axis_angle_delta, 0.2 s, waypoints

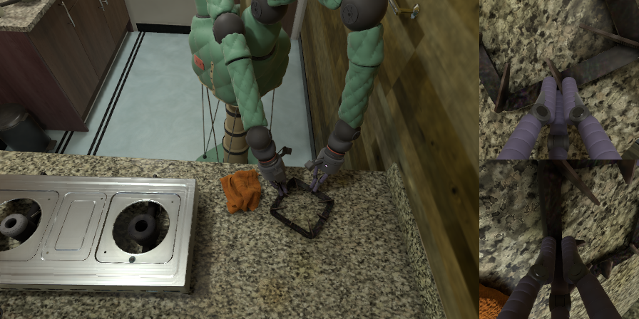R 239 568 932, -14 48 -87, -70 57 43, 8. L 133 628 932, 40 13 -91, 29 -96 0, 8. Camera 664 828 1817, -36 -43 -83, -79 61 3

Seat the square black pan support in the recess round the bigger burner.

right position: 0.0 0.0 3.0; rotation: -0.14 0.50 0.85 0.5; gripper: 0.0
left position: 0.0 0.0 3.0; rotation: 0.05 -0.54 -0.84 0.1; gripper: 0.0
